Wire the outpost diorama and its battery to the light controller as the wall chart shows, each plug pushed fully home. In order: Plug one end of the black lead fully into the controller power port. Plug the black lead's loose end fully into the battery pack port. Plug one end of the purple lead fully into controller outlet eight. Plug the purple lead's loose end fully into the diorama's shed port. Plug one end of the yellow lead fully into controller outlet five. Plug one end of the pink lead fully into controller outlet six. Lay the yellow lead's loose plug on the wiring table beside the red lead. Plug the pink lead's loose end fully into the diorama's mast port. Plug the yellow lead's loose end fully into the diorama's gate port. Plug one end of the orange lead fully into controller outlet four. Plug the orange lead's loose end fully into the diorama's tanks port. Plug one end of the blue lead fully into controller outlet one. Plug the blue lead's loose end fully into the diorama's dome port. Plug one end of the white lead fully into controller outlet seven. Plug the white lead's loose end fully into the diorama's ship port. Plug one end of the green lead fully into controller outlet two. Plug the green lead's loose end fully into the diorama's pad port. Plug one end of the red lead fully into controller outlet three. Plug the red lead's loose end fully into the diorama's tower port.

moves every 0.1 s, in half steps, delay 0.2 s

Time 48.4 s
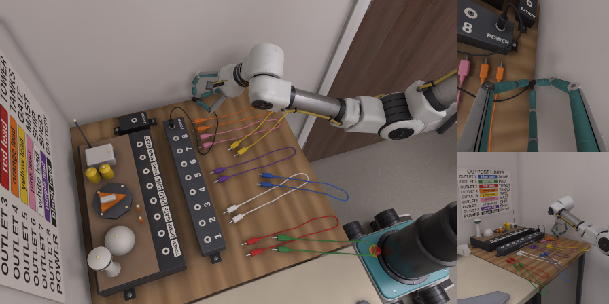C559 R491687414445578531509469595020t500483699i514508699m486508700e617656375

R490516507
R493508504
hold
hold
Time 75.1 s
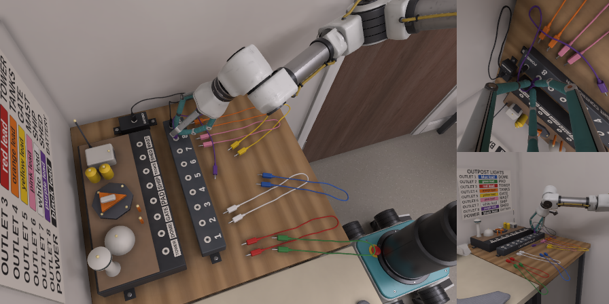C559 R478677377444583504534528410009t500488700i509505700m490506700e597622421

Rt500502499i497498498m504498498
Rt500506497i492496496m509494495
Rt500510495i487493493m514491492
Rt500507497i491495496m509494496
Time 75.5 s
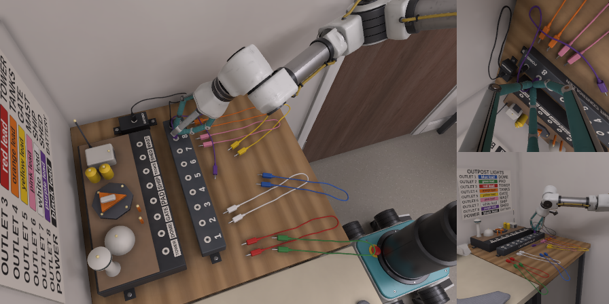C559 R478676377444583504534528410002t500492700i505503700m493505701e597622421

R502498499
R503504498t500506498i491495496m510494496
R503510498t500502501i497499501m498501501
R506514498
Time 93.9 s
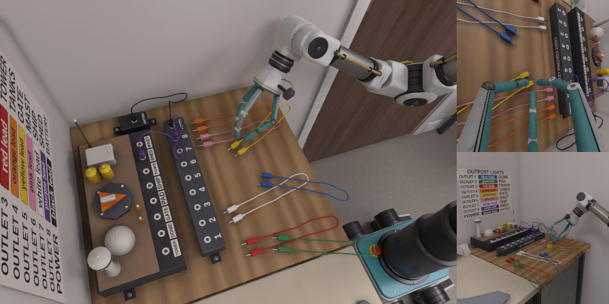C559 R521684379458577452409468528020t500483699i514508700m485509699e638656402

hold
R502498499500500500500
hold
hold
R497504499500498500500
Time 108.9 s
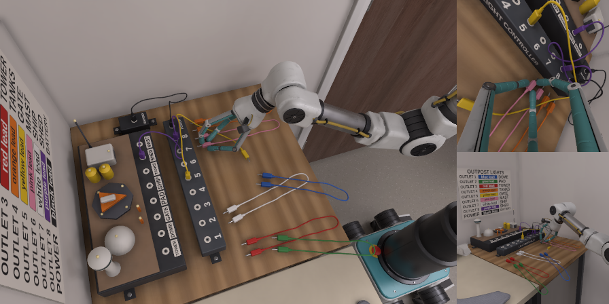C559 R498692377437578492451468581019t500485699i514508699m486508699e630661366

hold
R502500499
Rt500499500i496498500m499500500
Rt500498500
Ri496498500
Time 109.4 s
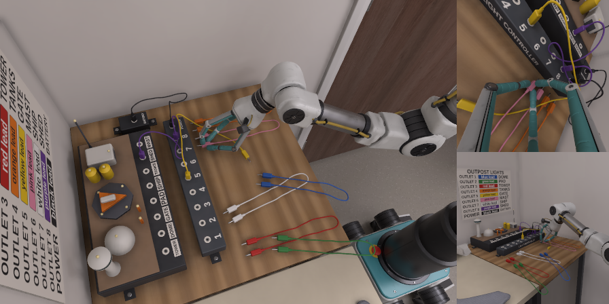C559 R498692377437577492451468581012t500488699i510506699m488508699e630661366

Rt500499500i501500500m500499500
Rt500504499i495497498m505496498
Rt500507498i492495496m509494497
Ri491495496
R502494499t500506498i490495496m508495497
R502488499t500506498i491495497m508494497
R502474499
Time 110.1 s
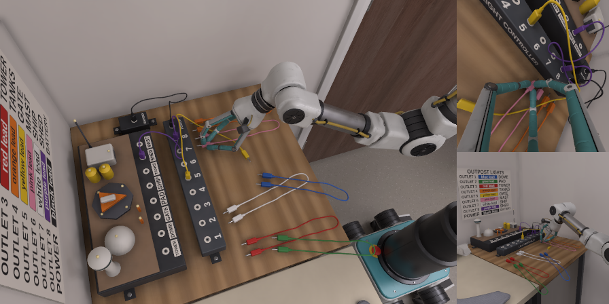C559 R498692377437577492451468581009t500489699i507504698m490507699e630661366

R502460499t500504499i498499500m505495498
R502454499i502501501
R503460498m505494498e485496510
R503470498
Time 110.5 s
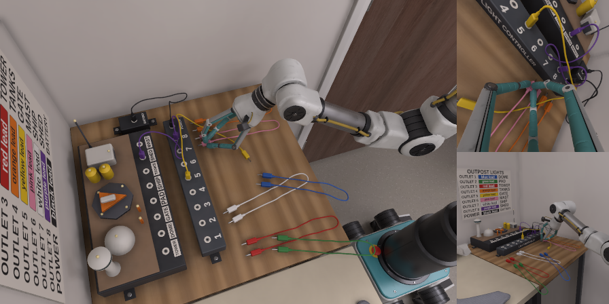C559 R498689377437577492451468581005t500489699i503502697m490507699e629661366

hold
Rt500505498m504493498
R502496499
hold
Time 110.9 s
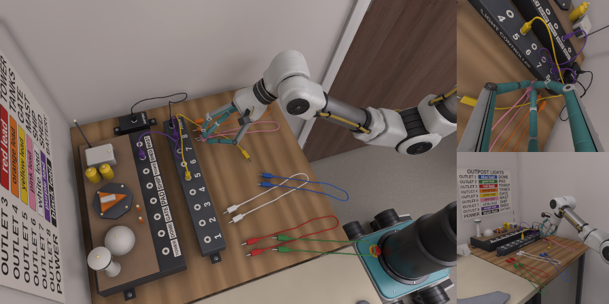C559 R498684377437578492451468581006t500488699i505503698m490507699e627660367

hold
R502478499t500508498i496497499m508491496
R502454499502498499500t500509497m509490495
R501418497506490501500
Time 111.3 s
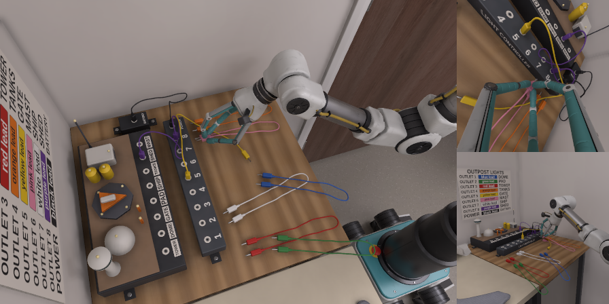C559 R498683377437578492451468581006t500489698i505503698m490507699e627660367

R498394494513480501500m509489495
R495390489523460502500
R491402482533442502500
R487438480542424506500
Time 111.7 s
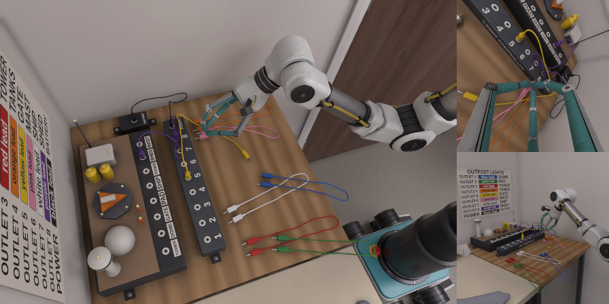C559 R498674377437578492448467579005t500489698i503502698m490506699e622659369

R486468478549414508500
R486490476554408512500
R485496474558406514500t500509497i498499499m509489495
R486498471560406518500t500511496i497498498m510488494
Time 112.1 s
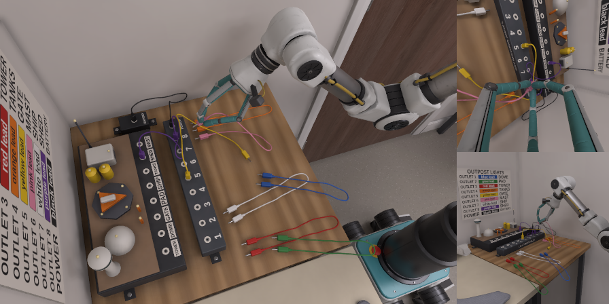C559 R495659373440579485423449538005t500489699i503502698m490506699e614654383

R486496471561406519500t499512495i495497497m512486493
R486496471565406522500t499511496i497498499m510487494
R486496471569408521500t499512496i496497499m512486494
R486498468574410521500t499513495i495496498m514485492
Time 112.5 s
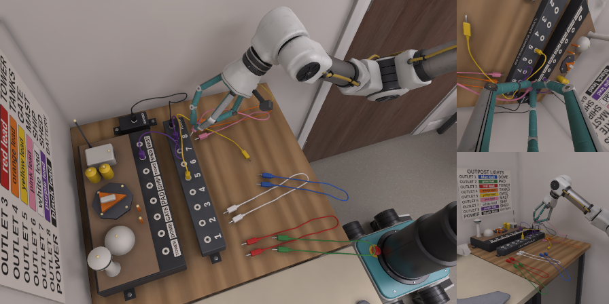C559 R492659368443580481426440470004t500489698i503502697m490506698e611647400

R486496468577412521500t499513495
R486496468578412520500t499513495
R486496468582414518500t499512496i495497498m513485493
R487496470577420514500
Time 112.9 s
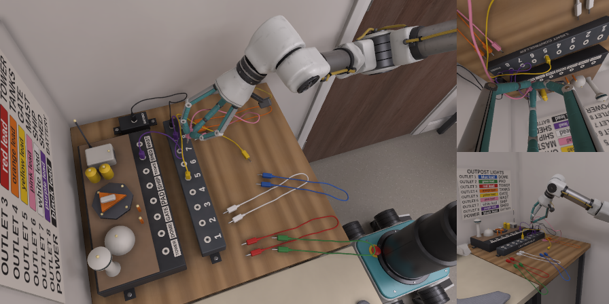C559 R489659363443580485467460414004t500489698i503501697m490506698e605636413

R491500472570432511500i488494494m516491493
R494514480553448508500
R497534485537466504500
R500560493518482502500t500508498i494497498m510493496
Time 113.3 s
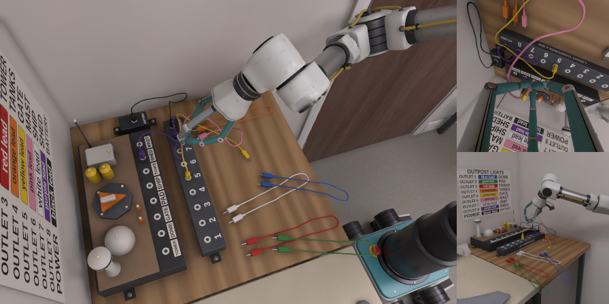C559 R486659358440580495517506402004t500489698i502501697m490506698e598627417

R501578494508492502500
R503576498
R503560498i494496497m510492496
R502532499
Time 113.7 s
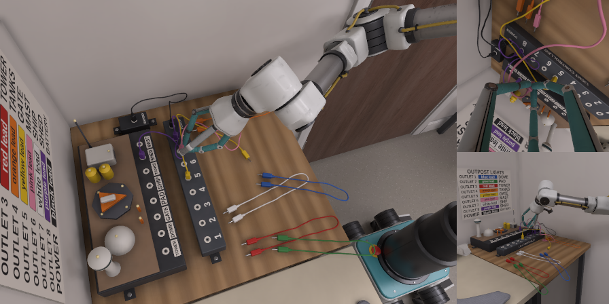C559 R485669357439579499531522408004t500489699i502501697m491508698e598627416

hold
R503502501
hold
hold
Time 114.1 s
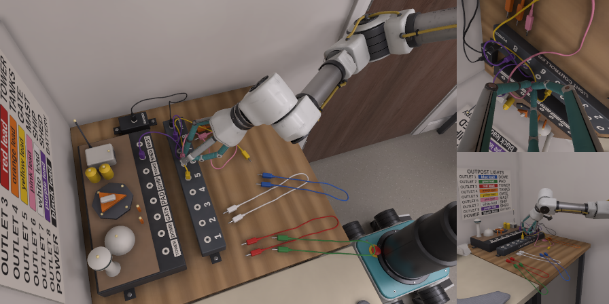C559 R485677357439579499532523408004t500489699i502501697m491508699e599630415

hold
R503496498
R499496498501500494500
R491496497503500486500
R482494495505500482500
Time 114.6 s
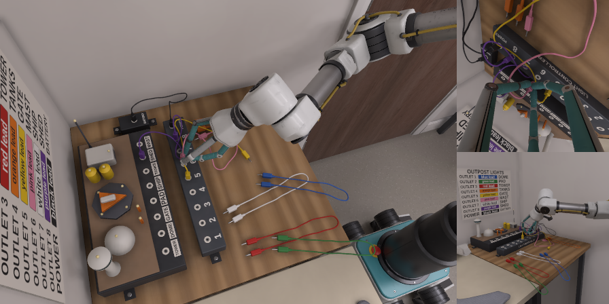C559 R485677357439579499532523408004t500489699i502501697m491508699e600630415

R479494494
R484496494
R492500498
R502502499
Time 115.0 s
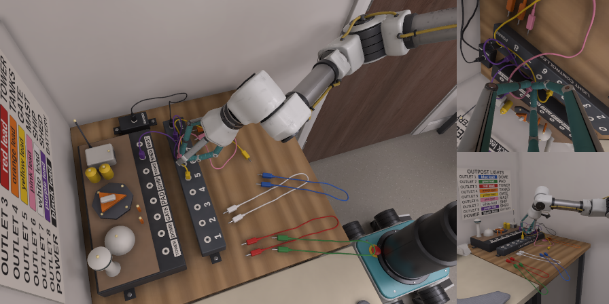C559 R483677357446584500533522408004t500489699i502501697m491508699e594628411

R512502499
R517500501
R521498503
R520496501
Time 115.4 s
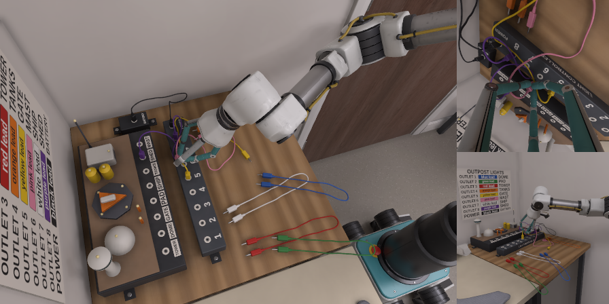C559 R482678356446584501534522408004t500489699i502501697m491508699e594628410

R514494500
R509492499
R506494498
hold
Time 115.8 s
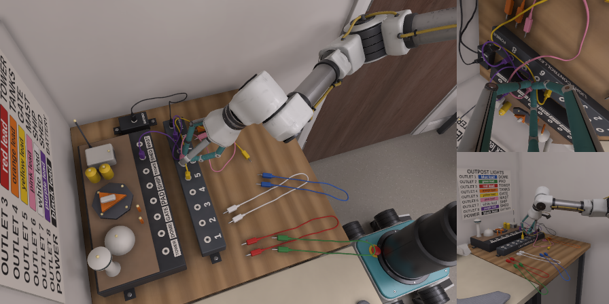C559 R485678357446584501533522408004t500489699i502501697m491507699e596628412

hold
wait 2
R502498499502500499500
R502500499
R502502499
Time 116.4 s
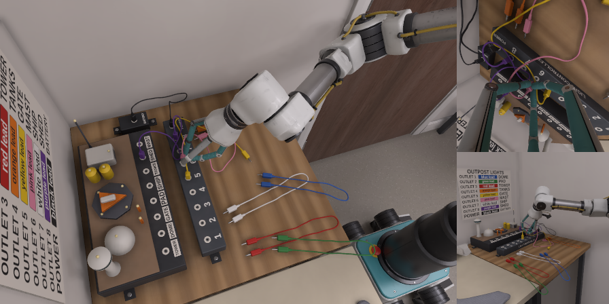C559 R485678357446584501533522408004t500489699i502501697m491507699e596628413

R502504499
R503508501
R504510499
R506512498
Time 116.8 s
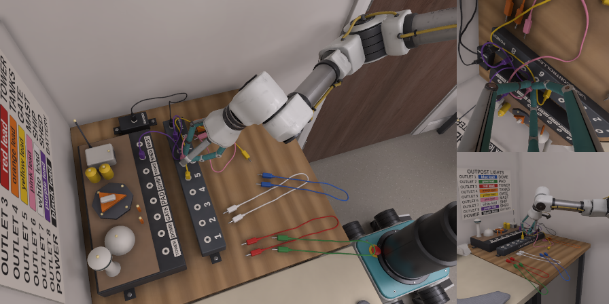C559 R485679357447585501534522409004t500489699i502501697m491507699e595628412

R506512498
R506514498t500510497i492495497m512491495
Rt500511496i491495496m514490494
Rt500513496i490494496m516489494
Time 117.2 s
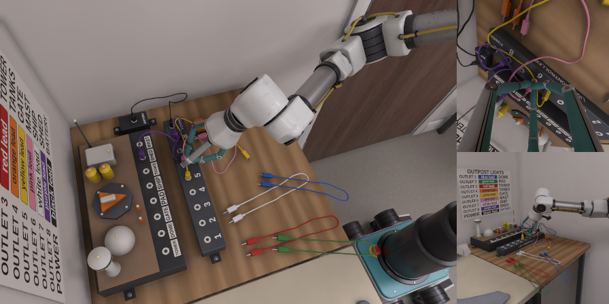C559 R486680357446584501533522408003t500489699i501501696m491507699e596629412

hold
hold
Rm516489493
hold
R502500499t500509497i496497498m512492495
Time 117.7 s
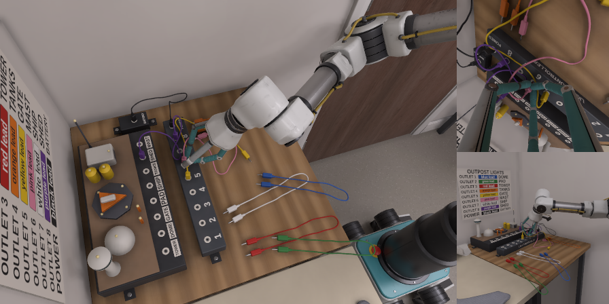C559 R486681357446584501533522408002t500490699i500500696m490507699e596629412

R502498499t500501499i506503501m503497498
Rt500496500i513507503m497500500
R502496499t500495501i514508504m496501501
R499486498504500499500t500496501m496501501
R496476498506502498500
R495472496507502500500i502501500m499500500
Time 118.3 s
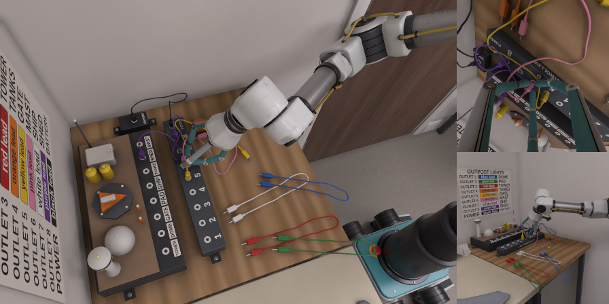C559 R486681357447585501534522409016t500485699i512507699m487507699e596629412

R495474496507502500500t500501500i500500499m501500500
Rm501500500
R499488498i499499500
hold
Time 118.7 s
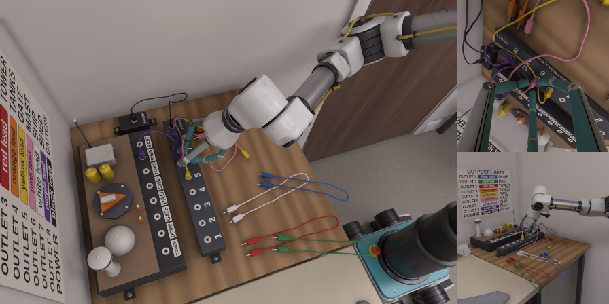C559 R485677357447585505533526409019t500485700i514508699m486508700e594628410

Rt500503500i499499500m503498500
Rt500505500i496498500m505497500
Rt500505500i496498500
Rt500505500i496498500m505497500
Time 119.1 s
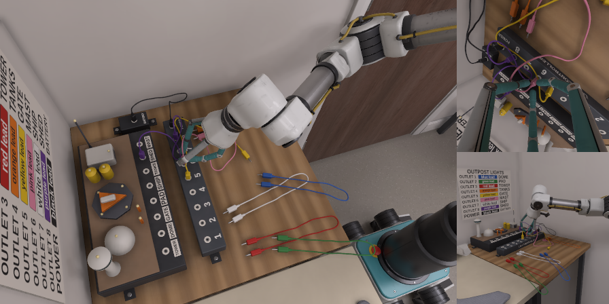C559 R484677357447585506533526409015t500487700i513507699m488507700e593627410

Rt500505500i496498500m505497500
Rt500502500i496498500m501500500
Rt500500499i496497500
Rt500505498i496497498m506496497
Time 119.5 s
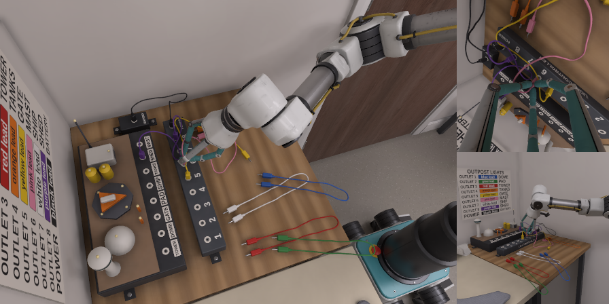C559 R484676357447585506533526409005t500492700i508505700m492505700e593627410

Rt500510497i490494496m513492495
Ri492496496
Rt500506498i495497497m508495497
R503504498
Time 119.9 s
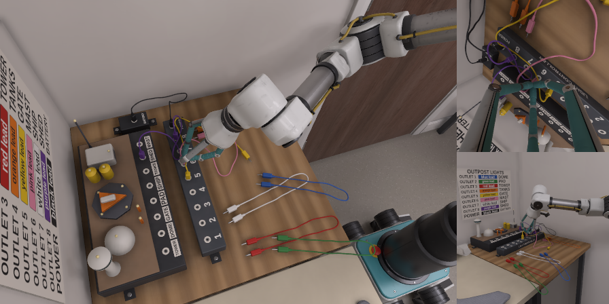C559 R484676357447585506533526409000t500494699i505503699m495504699e593627410

R504510499i495497498
R506516498
R507520500t500507498i493495497m510494496
R509524499t500507498i494496498m509495497
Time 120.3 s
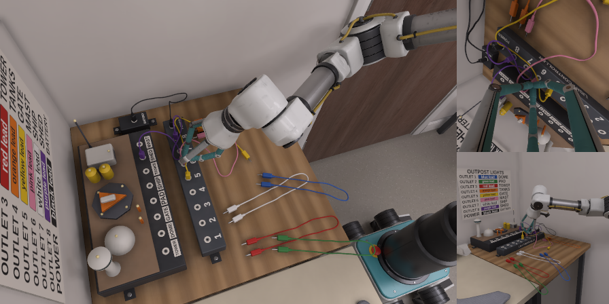C559 R485677357447584506532527409000t500495699i505503698m495503699e593628410

R509526499
R509530499
R507530500
R504524499
